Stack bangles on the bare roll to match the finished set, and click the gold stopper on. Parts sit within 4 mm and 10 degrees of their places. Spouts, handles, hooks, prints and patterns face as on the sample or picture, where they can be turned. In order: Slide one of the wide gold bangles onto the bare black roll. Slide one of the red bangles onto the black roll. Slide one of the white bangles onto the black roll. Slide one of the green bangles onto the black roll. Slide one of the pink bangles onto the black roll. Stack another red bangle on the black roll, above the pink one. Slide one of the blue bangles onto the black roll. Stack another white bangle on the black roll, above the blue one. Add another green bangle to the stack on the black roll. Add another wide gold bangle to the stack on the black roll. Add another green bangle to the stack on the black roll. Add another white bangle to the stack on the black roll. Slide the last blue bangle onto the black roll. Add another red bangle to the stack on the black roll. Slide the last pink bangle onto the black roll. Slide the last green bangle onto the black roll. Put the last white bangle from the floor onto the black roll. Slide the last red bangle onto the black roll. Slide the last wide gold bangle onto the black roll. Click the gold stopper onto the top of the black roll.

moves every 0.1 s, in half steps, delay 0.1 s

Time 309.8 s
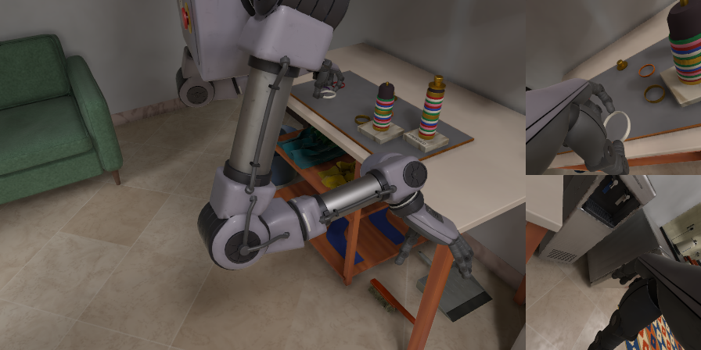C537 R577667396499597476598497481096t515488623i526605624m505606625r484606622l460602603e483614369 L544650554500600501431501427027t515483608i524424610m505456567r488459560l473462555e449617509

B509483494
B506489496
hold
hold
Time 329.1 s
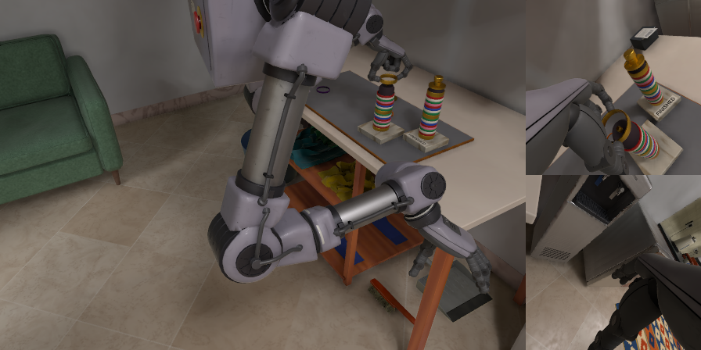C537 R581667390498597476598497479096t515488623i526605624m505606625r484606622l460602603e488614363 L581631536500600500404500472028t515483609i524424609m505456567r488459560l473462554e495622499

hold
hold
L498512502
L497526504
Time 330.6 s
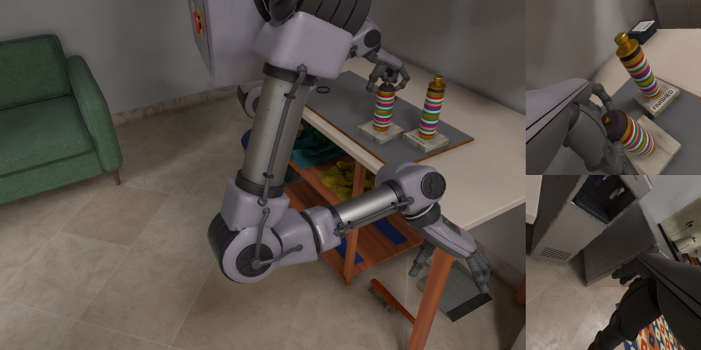C537 R581667390498597476598497479096t515488623i526605624m505606625r484606622l460602603e488614362 L581640536500600500404500472029t515484609i524424610m505456567r488459560l473462554e490622498

Lt500501500i500499501
Lt500502500i500499502
Lt500503501i500497504
Lt500503502i500498502m500500501r500500501l500500501
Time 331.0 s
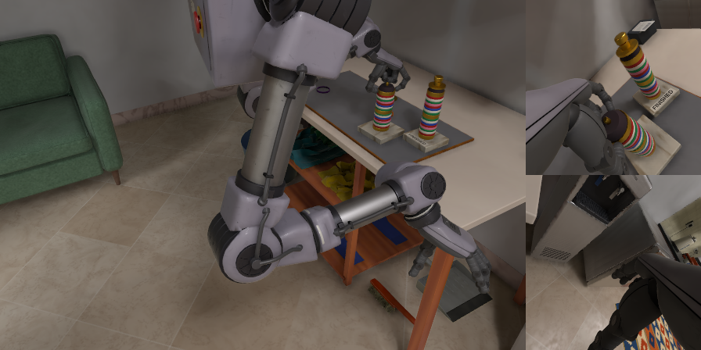C537 R581667390498597476598497479096t515488623i526605624m505606625r484606622l460602603e488614362 L581640536500600500404500472031t515485609i524422611m505456567r488459560l473462554e490622498

L498498510t501501502m500500504r500501503l500501503
L491496529m500500505r500501504l500501504
L492498557m500500505r500501504
L502508584r500500503l500500502
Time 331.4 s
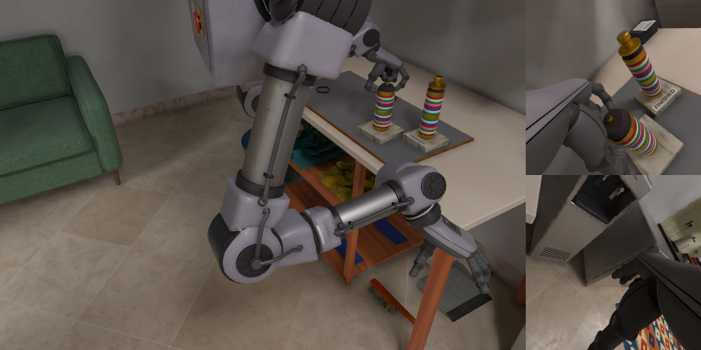C537 R581667390498597476598497479096t515488623i526605624m505606625r484606622l460602603e488614362 L581639538500600500404500472034t515487611i524420613m505457571r489460563l473462557e489622502

L517520597m500500502
L532530597l500500501
L541538590r500500501
L547542592
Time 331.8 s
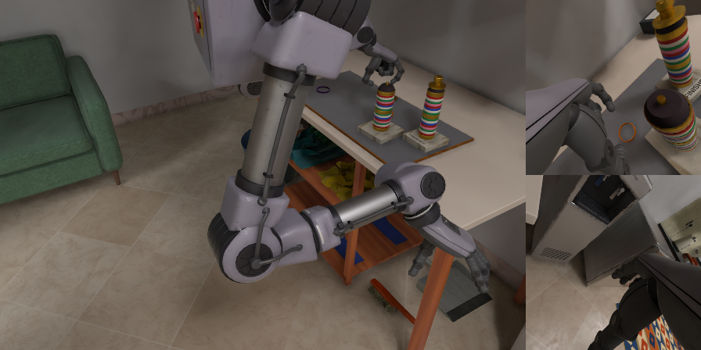C537 R581667390498597476598497479096t515488623i526605624m505606625r484606622l460602603e488614362 L583643557500600500404500472034t515487611i524420613m505457574r489460565l473462559e487618524

L547542592
L545540591
L545544591
L544544587
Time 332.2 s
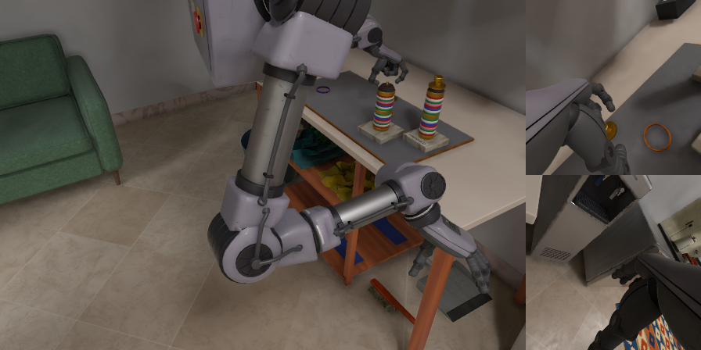C537 R581667390498597476598497479096t515488623i526605624m505606625r484606622l460602603e488614362 L593652576500600499404500472034t515487611i524420613m505457574r489460566l473462559e498612534

L538544572
L529546554
L517536529
hold
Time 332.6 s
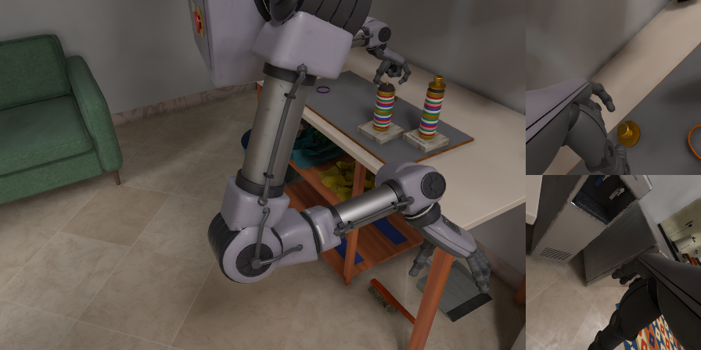C537 R581667390498597476598497479096t515488623i526605624m505606625r484606622l460602603e488614362 L601661592500600499404500472034t515487611i524420613m505457574r489460566l473462559e512605539

L502506498
hold
hold
L505510493t500496498i500504497
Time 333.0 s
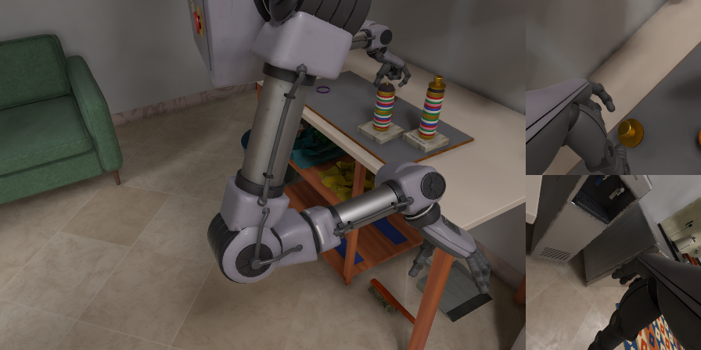C537 R581667390498597476598497479096t515488623i526605624m505606625r484606622l460602603e488614363 L601663593500600500404500472034t515487611i524420613m505457574r489460566l473462559e514604539

L508522489t500494498i500505497
L506526491t500495498
L500526498t500497499i500504499
L500524502t500496499i500505499
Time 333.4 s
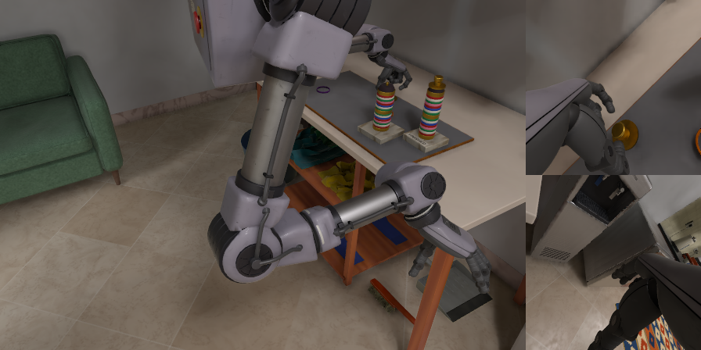C537 R581667390498597476598497479096t515488623i526605624m505606625r484606622l460602603e488614363 L603667592500600500404500472027t516482609i524424610m505457574r489460566l473462559e516604538

L500522502i500503499
L502518500t500489497i499509497m500500498r500500498l500500498
L500516498t500499500i500502500m500500501r500500499l500500501
L500510500t500498500i500503500m500500499l500500501
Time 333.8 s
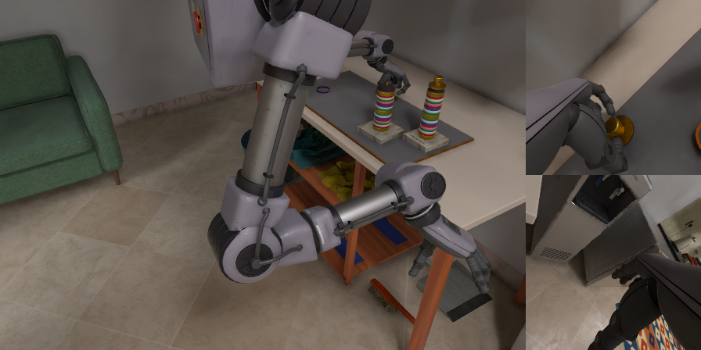C537 R581667390498597476598497479096t515488623i526605624m505606625r484606622l460602603e488614363 L603671592500600500404500473019t516477608i523430608m505457574r489460566l473462559e518604537

L498506500t501493499i500507498m500500498r500499498l500500499
L498504500t500501501i500498501m500500501r500500501l500499500
Ll500500501
L500502500t499506501l500500501
